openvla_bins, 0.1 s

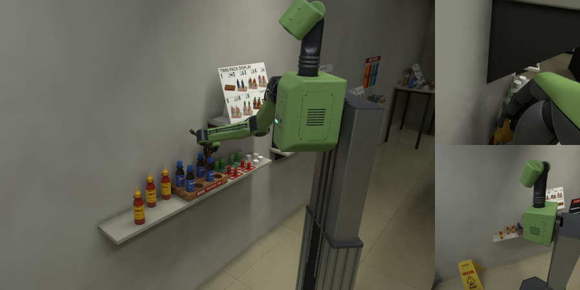R -50 40 1787, -23 66 71, 72 -38 58, 18, tips 14 27 124, 23 59 125, 6 62 125, -10 43 55. Base. Camera 844, 2 -93 -36

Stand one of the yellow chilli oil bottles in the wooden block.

128 129 128 128 128 128 9 128 122 130 128 129 128 128 132 130 128 128 128 128 128 128
